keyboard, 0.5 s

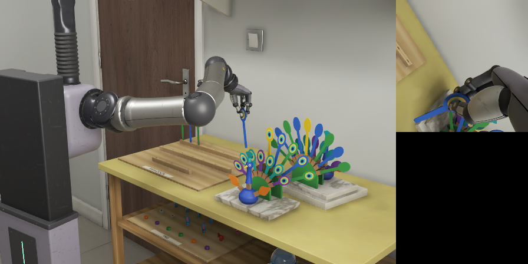R 147 418 1694, 18 98 -8, 71 -8 70, 0, tips 13 35 104, 20 44 106, 5 43 105, -9 36 47. Base. Camera 660, 0 27 96, 100 1 0

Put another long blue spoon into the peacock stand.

> d23 f6 s77 k2 l2
